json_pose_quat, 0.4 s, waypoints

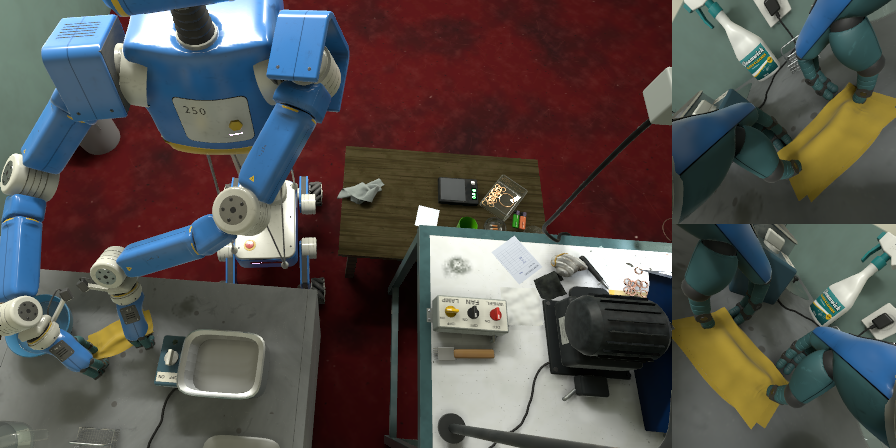R 591 -327 865, -3 6 -100, 78 63 1, 29, tips 15 24 124, 21 68 125, 4 69 125. L 533 -223 865, 3 -5 -100, -95 -32 -1, 28, tips 16 -26 124, 21 -69 125, 4 -69 125. Base. Camera 721 227 1981, -38 3 -92, 4 100 2
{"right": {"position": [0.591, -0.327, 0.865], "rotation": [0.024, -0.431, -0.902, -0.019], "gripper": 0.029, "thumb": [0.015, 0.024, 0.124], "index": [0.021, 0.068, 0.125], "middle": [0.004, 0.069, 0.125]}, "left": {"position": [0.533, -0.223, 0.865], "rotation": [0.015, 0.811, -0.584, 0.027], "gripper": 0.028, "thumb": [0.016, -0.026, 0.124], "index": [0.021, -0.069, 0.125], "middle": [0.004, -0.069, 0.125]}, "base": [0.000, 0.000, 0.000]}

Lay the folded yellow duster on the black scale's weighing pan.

{"right": {"position": [0.592, -0.328, 0.862], "rotation": [0.025, -0.431, -0.902, -0.020], "gripper": 0.015, "thumb": [0.015, 0.030, 0.124], "index": [0.021, 0.059, 0.125], "middle": [0.004, 0.060, 0.125]}, "left": {"position": [0.529, -0.224, 0.861], "rotation": [0.014, 0.809, -0.587, 0.026], "gripper": 0.013, "thumb": [0.015, -0.032, 0.125], "index": [0.021, -0.060, 0.125], "middle": [0.004, -0.060, 0.126]}}
